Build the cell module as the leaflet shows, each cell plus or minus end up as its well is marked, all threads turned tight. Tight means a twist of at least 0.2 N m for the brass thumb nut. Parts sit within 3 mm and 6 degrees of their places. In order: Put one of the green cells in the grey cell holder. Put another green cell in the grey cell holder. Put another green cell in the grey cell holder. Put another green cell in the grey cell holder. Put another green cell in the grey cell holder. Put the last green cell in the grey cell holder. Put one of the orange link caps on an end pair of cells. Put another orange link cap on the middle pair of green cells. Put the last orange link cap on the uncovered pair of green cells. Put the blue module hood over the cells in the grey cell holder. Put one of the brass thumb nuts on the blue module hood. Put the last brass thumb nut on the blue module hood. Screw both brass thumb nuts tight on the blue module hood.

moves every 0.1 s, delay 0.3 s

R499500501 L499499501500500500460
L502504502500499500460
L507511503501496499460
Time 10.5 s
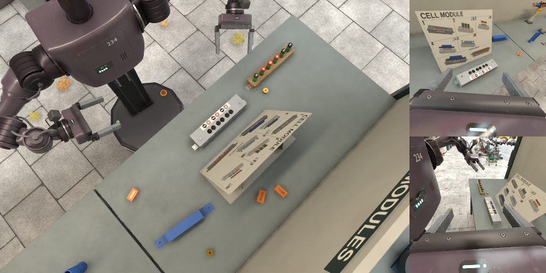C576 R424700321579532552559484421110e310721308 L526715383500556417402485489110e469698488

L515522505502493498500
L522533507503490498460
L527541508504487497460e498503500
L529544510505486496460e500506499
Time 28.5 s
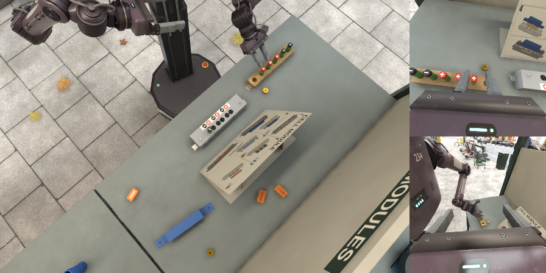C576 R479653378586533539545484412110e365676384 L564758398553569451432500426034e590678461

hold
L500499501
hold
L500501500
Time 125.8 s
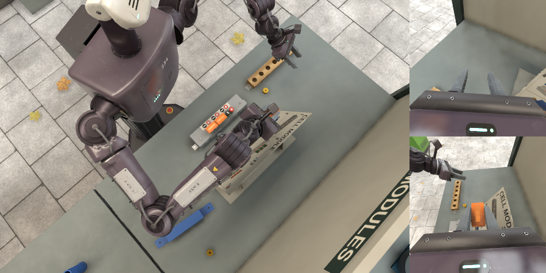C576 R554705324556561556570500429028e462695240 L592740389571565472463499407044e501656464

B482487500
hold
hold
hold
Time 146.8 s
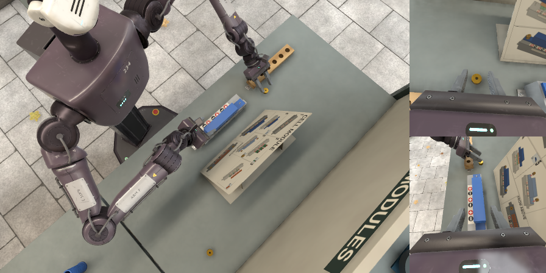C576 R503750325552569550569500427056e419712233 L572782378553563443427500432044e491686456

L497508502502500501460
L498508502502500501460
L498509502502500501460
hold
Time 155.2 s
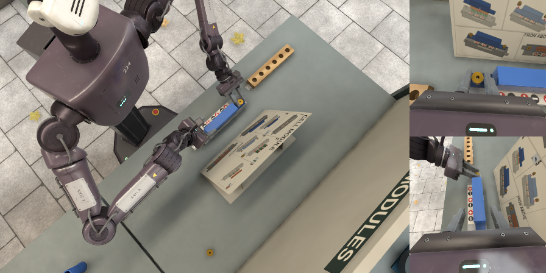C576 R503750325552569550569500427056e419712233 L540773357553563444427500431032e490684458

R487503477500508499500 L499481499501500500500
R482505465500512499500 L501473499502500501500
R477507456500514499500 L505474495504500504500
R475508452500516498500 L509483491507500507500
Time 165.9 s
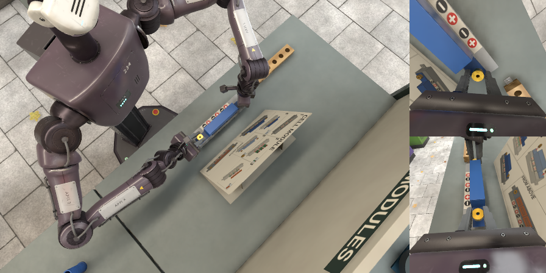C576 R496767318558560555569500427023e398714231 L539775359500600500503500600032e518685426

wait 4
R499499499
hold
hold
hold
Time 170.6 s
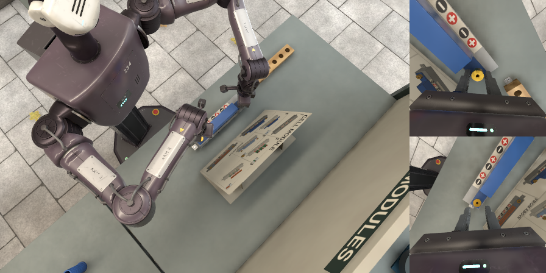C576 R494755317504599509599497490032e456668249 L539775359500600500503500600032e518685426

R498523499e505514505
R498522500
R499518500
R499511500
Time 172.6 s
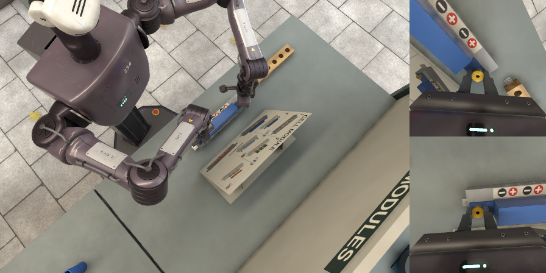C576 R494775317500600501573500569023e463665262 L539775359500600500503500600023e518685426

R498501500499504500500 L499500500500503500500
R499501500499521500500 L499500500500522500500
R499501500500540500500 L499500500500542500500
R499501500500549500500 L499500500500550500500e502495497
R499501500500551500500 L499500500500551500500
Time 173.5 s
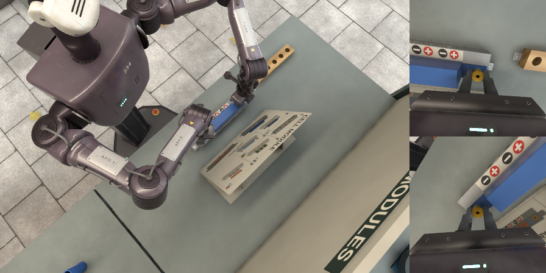C576 R494775317500600500600500495023e462671259 L539775359500600500576500565023e519683425

R499501500500551500500e500506500 L499500500500551500500
R499501500500551500500e501502502 L499500500500551500500
R499501500500551500500e502499503 L499500500500552500500
R499501499500551500500e500499500 L499500500500552500500
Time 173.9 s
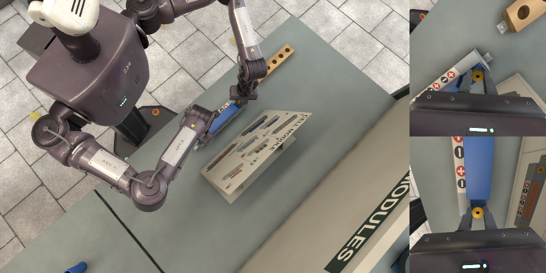C576 R494775317500600500568500427023e461678257 L539775359500600500600500491023e519681425

R499501499500550500500e500505500 L499500500500552500500
R498501499500550500500e501501501 L499500500500552500500
R498501499500551500500e502500503 L499500500500551500500
R499501500500551500500e502499503 L499500500500551500500
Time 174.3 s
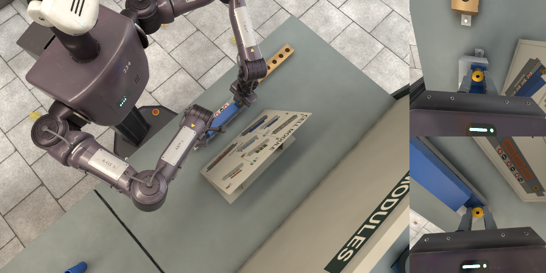C576 R494775317500600500507500400023e461677257 L539775359500600500571500430023e519678424

R499500500500550500500 L499500500500552500500
R499500500500550500500e500502500 L499500500500552500500
R498500500500550500500e500500500 L499500500500552500500
R498500500500550500500e502497502 L499500500500552500500
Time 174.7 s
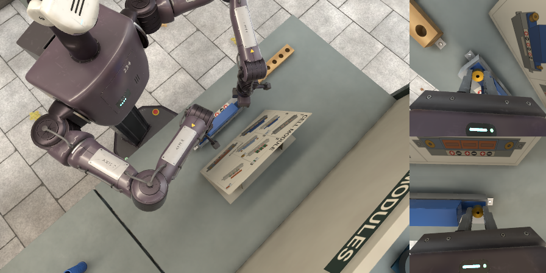C576 R494775317500600500428500431023e462677257 L539775359500600500490500401023e520676423

R498500500500550500500 L499500500500551500500e502492494
R498500500500550500500e500503500 L499500500500551500500
R498500500500551500500e500502500 L499500500500552500500
R498500500500550500500e502498502 L499500500500552500500
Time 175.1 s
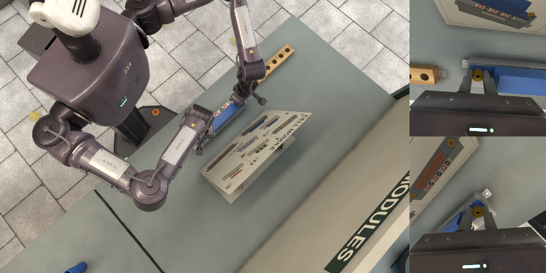C576 R494775317500600500400500501023e462677257 L539775359500600500422500438023e520674422

R498500500500550500500e501499502 L499500500500552500500
R498500500500550500500e500503500 L499500500500551500500
R498500500500550500500e500501500 L499500500500551500500
R498500500500547500500 L499500500500548500500
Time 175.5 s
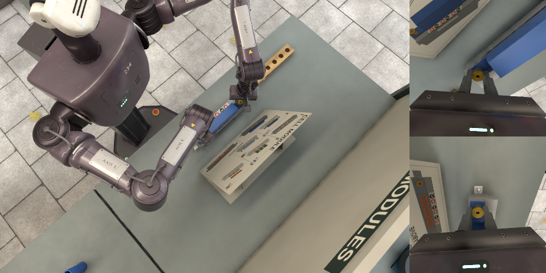C576 R494775317500600500429500570023e462678257 L539775359500600500401500513023e520671421

R498500500500529500500 L499500500500530500500
hold
hold
R498500500500500500500
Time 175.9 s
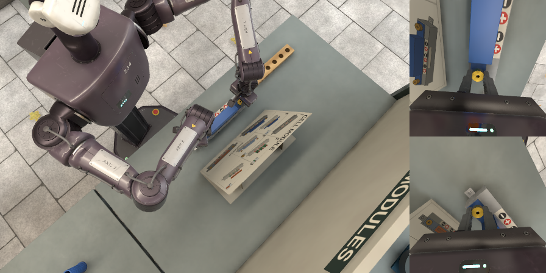C576 R494775317500600500492500600023e461679257 L539775359500600500434500575023e521667420

hold
R498500500500500500510 L499499500500500500510
R498500500500499500509 L499499500500500500509
hold
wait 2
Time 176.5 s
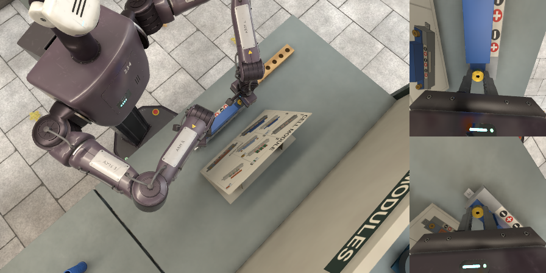C576 R494775317500600500496500600023e461680257 L539775359500600500437500578023e521667420

R499500499500500500500
R500499499500497500500e502496503 L499499499500496500500
R499499499500478500500e503490504 L499500499500478500500
R499499500500458500500 L498500500500459500500
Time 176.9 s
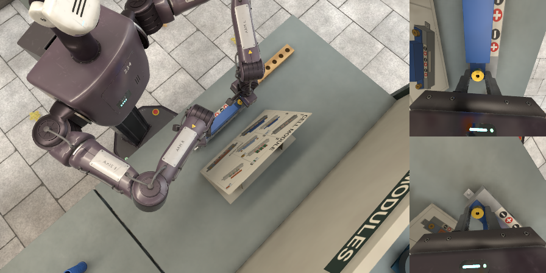C576 R494775317500600500495500600032e461680257 L539775359500600500437500578032e521667420

R499499500500451500500 L498499501500450500500
R499499500501450500500e503484506 L499498500500449500500
R498500499501449500500 L498499500500449500500
R498500499500449500500 L498500499500449499500
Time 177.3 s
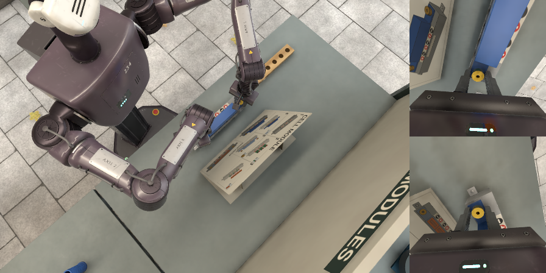C576 R494775317499600500454500589032e462676258 L539775359500600500410500544032e521668420

R498499500500449500500 L499500499501450500500
R499499500500449500500e503484510 L499499500500450500500
R499499500500449499500 L499499500500449500500e500504500
R499499500501450500500 L498499500500449500500
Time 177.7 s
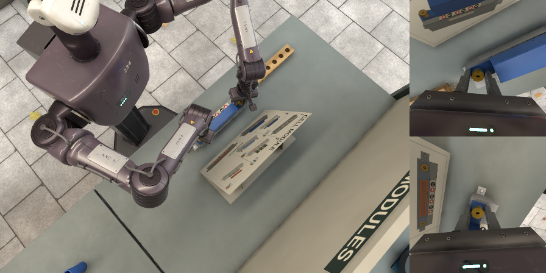C576 R494775317499600500405499531032e463670261 L539775359500600500405500468032e520672422

R499499499501450500500 L498499499501449499500
R499500499500449500500 L499499499501449500500
R499499500500449500500e501483513 L499499499500449500500
R499499500500449500500 L498499500500449499500e500504500
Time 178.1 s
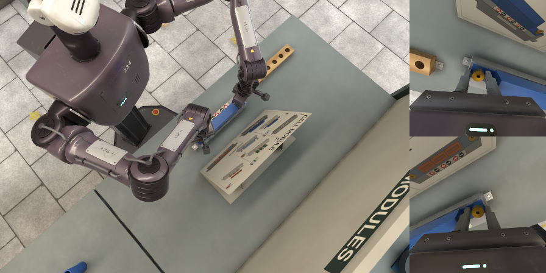C576 R494775317499600500411499455032e464662264 L539775359499600500456500410032e520674423

R498499500500449500500 L498499501500449500500
R498499500501450499500e500494506 L499499500500450500500
R499500500501449500500e499498501 L498500500501450500500
R499499498500449500500e500500501 L499499498500449500500
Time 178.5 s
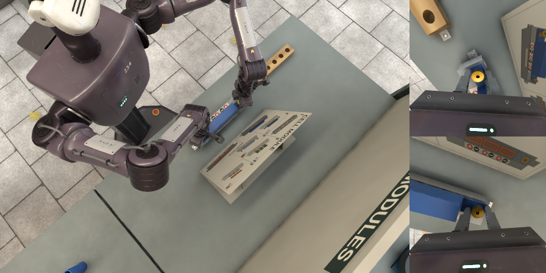C576 R494775317499600499460499408032e465655270 L539775359499600500523501403032e520677424

R499499499500449500500e500503497 L499499499500449500500
R499499500500450500500e501502501 L498499500500449500500
R498500500500450500500e501501502 L499499500500449500500
R498500500500449500500e500502497 L499499500501449500500
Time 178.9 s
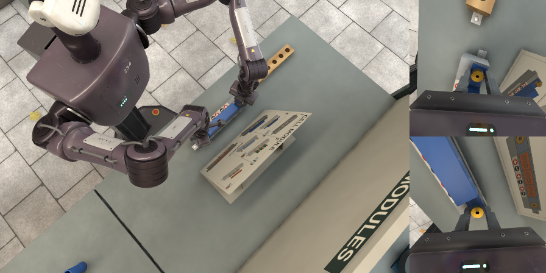C576 R494775316500600500546500411032e464652272 L539775359499600500590501456032e519680424

R499499500501449500500e500501499 L499499500501449500500
R499499499501449500500e500500501 L498499499500449500500
R498500500500449500500e501501501 L499499500500449499500
R498499500500449500500e501501501 L498499500500450500500
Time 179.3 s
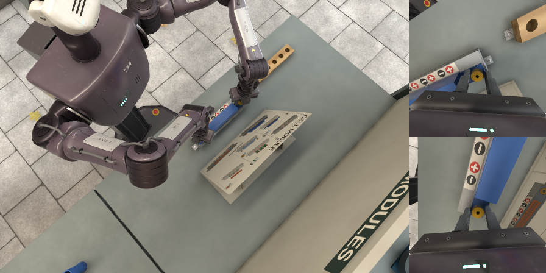C576 R494775317500600500595500469032e464653271 L539775359499600500595501532032e519682425

R499499500500449500500e501501502 L498499500500450500500
R499500500500453500500 L499499500500453500500
R499500500500471500500 L499499500500470500500
R499499499500490500500
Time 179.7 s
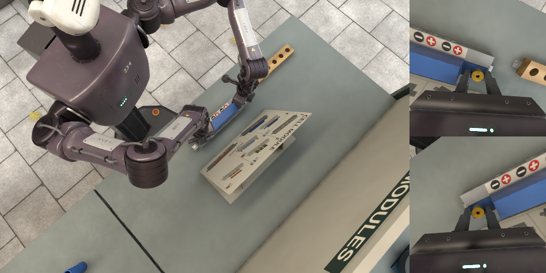C576 R494775317500600500589500546032e464653272 L539775359500600499545501589032e518684426

hold
R498499499500501500468 L498500499500500500468
hold
L499499500
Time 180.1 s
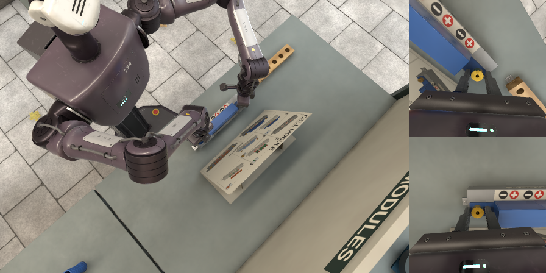C576 R494775317500600500567500574032e464651274 L539775359500600500510500600032e518685426

hold
hold
hold
R498500500500503500500 L499499500500504500500
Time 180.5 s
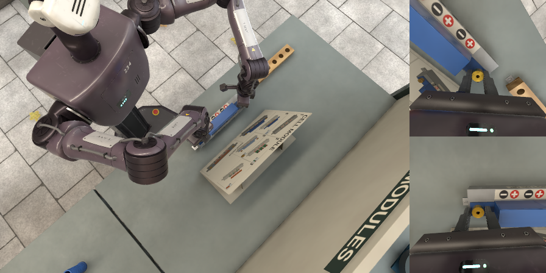C576 R494775317499600500568500574026e464651274 L539775359500600499510501600023e518685426

R498500500500521500500 L499499500500522500500e502495497
R498500500500541500500 L499499500500541500500
R498500500500550500500 L499499500500549500500
R499500500500551500500 L499499500500551500500
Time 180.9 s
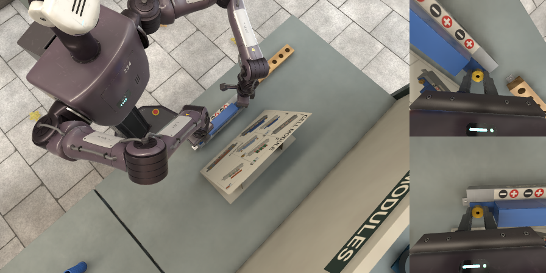C576 R494775317500600500572500569023e464651273 L539775359500600500517501599023e518685426

R499500500500551500500 L499499500500551500500
R499500500500552500500 L499499500500551500500e502492498
R499499500500551500500 L499499500500551500500
R499499500500551500500 L499499500500551500500
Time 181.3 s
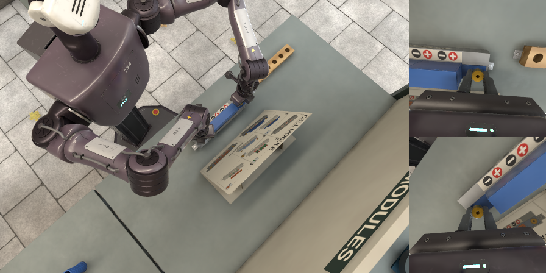C576 R494775317500600500600500502023e464657267 L539775359499600500580501561023e519683425

R499499500499551500500 L499499500500551500500
R499499500499551500500 L499499500500551500500
R499499500500551500500 L499499500500551500500e502495496
R499499500500551500500 L499498500500551500500
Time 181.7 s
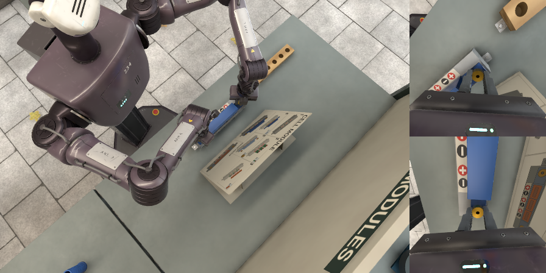C576 R494775317500600500571500430023e463665262 L539775359499600500599501487023e519681425

R499499499500551500500 L499498500500551500500
R499499499500551500500e498513497 L499498500500551500500e502494497
R499499499499550500500 L500498500500551500500
R499499499499551500500e499506499 L500498500500551501500
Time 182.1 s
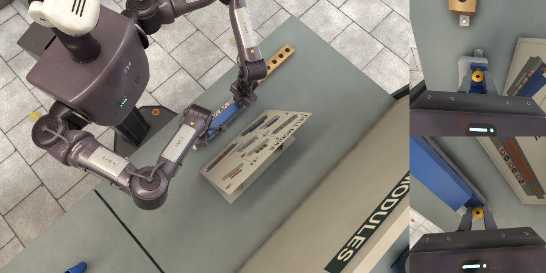C576 R494775317500600500511500401023e462673259 L539775359500600500568500427023e520679424

R499499499500551500500e501501501 L500498500500551501500
R499499499500551500500e501502501 L500498500500551500500e502493495
R498499499499551500500e502500503 L500498500500551500500
R498499499500551500500e501500501 L500498500500551500500
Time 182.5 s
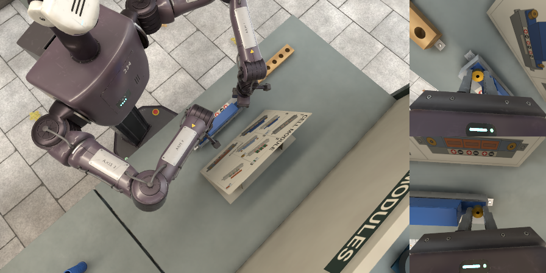C576 R494775317500600500430500429023e461678257 L538775359499600500487500401023e520677423

R498499499500550500500e502497502 L500498500500551500500
R498499499500550501500 L500498500500551500500
R498499500500551500500e500501500 L500498500500551500500
R498499500500551500500e501500502 L499498500500551500500e501492496
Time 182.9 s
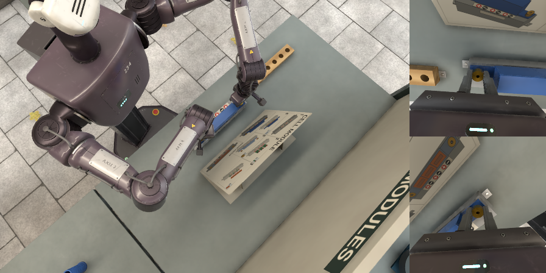C576 R494775317500600500400500499023e461678257 L539775359500600501420500440023e520674422

R498499500500551501500e502497503 L499498500500550500500
R498499500500551500500 L499498500500551500500
R498499500500551500500e499510499 L499498500500551501500
R498499500500547500500 L499498500500547501500
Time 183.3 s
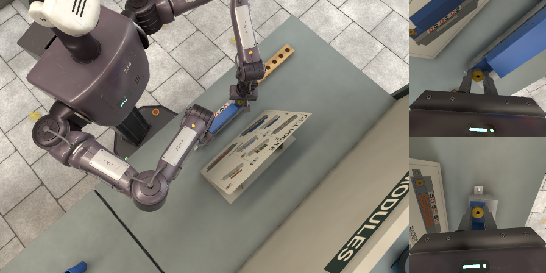C576 R494775317500600500428500570023e461678257 L539775359500600500401500514023e521671421

R498499500500529500500 L499498500500529500500
L499498500500510500500
hold
R498499500500500500500
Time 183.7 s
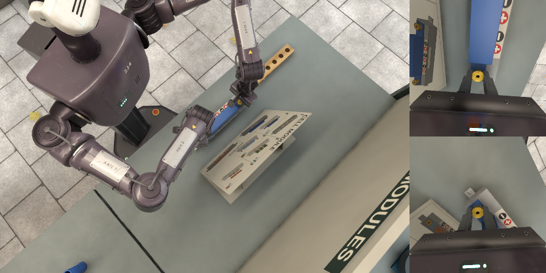C576 R494775317500600500492500600023e461681257 L539775359500600500434500575023e521668420

hold
R498499500500500500510 L499498500500500500510
R498499500500500500509 L499498500500500500509
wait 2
R499499499
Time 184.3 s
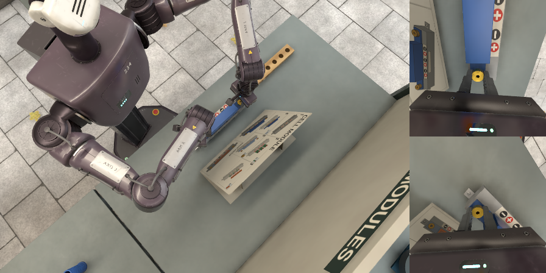C576 R494775317500600500495500600023e461682256 L539775359500600500437500578023e521667420

hold
R499499499500497500500 L498499499500496500500
R499499500500478500500 L498499499500478500500
R499499500500459500500e504487504 L499499500500459500500e501504499
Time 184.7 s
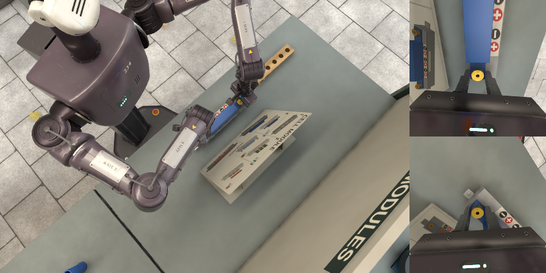C576 R494775317500600500495500600032e461682256 L539775359500600500437500578032e521667420

R499499500500451500500 L499499500500451500500
R499499500500449500500 L498499500500449500500
R498500500500449500500e503486505 L498500500501449500500
R498500499500449500500 L499499499500449500500e501505498
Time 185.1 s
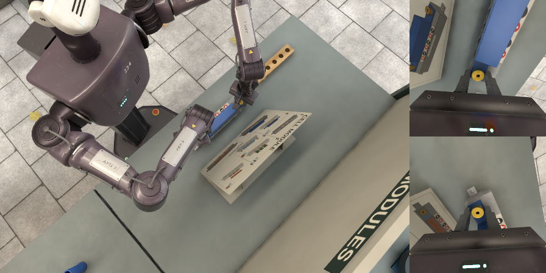C576 R494775317500600500463500593032e461679257 L539775359500600500415500553032e521668420

R499499499500449500500 L499498500500449499500
R499499500501450500500 L499499500500449499500
R498500500500450500500 L498501501500449500500
R499499500500449500500 L499499499500450500500
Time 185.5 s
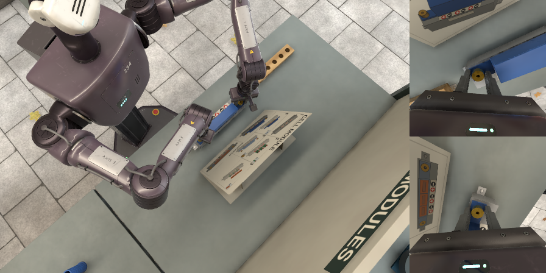C576 R494775317500600499405500530032e463672260 L539775359500600500405500468032e521672422

R499499499500449500500e502484510 L498499499500450500500
R499499499500449500500 L498499500500449500500e501505499
R498499500500449500500 L499498500501449500500
R498499500501449500500 L499498499500449500500
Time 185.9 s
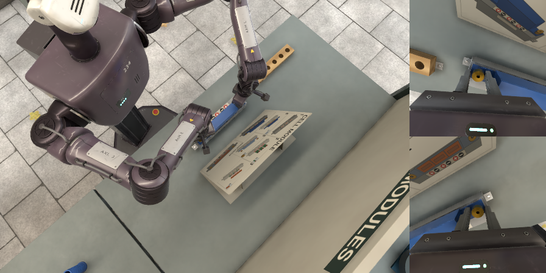C576 R494775317500600499411499454032e464666263 L539775359500600500455500410032e520675423

R499499500501450500500 L498500500500449500500
R499499499500450500500e501483516 L498499500501449500500
R499499500500449500500 L499499500501450500500e501502498
R499499500500449500500e500494506 L499499500500450500500
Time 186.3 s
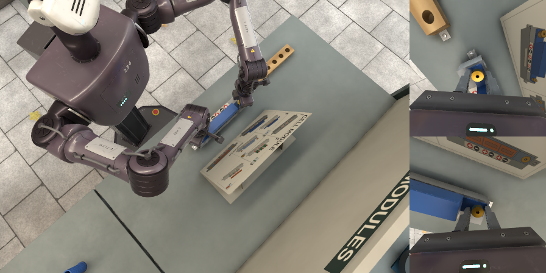C576 R494775317500600500470500405032e464658267 L539775359499600500532500405032e520677424

R498499499500450500500e500502497 L498499499500449499500
R499500499501450500500e500502497 L498499499500449500500
R499500499501449500500e500501499 L499499499500449500500
R499499500500449500500e501501501 L499499500501449500500
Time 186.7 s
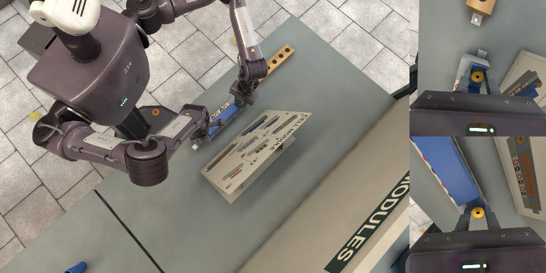C576 R494775317500600499546500411032e464652272 L539775359499600500590501455032e519679424

R499499500500449500500e501501501 L499499500500449500500
R498500500500449500500e500501498 L498499500500449500500
R498500500500449500500e500502499 L498499500500449500500
R499499500501449500500e500501500 L498499500500449500500
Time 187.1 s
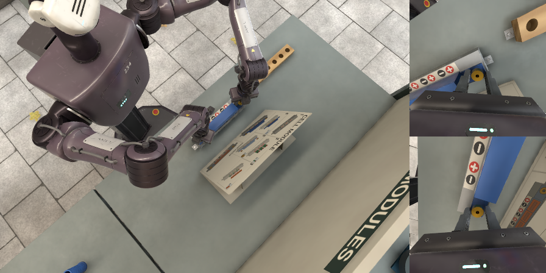C576 R494775317500600500595500469032e464653272 L539775359499600500595501532032e519681425

R499499500501449500500e500500499 L499499500500450500500
R499499499500453500500 L499499499500453500500
R498500499500471500500 L499499500501471500500
R499499500500490500500 L499499500500490500500
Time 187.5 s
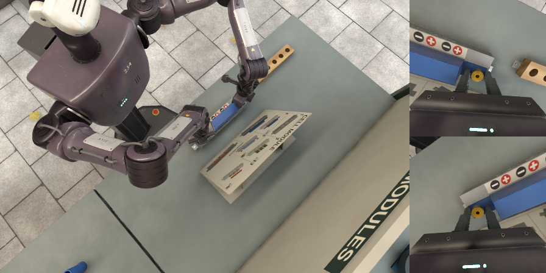C576 R494775317500600500589500546032e464653272 L539775359500600499544501590032e518683426

hold
R498499500500500500468 L498499500500500500468
hold
hold
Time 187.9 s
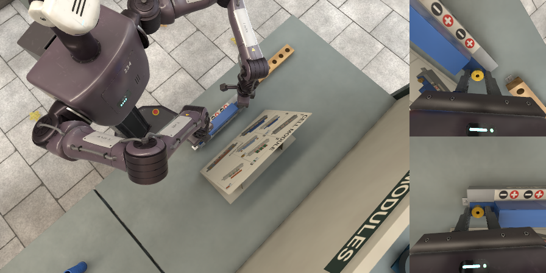C576 R494775317500600500567500574032e464651273 L539775359500600500510501600032e518684426

R499500499
hold
hold
R499500499500504500500 L499499500500504499500
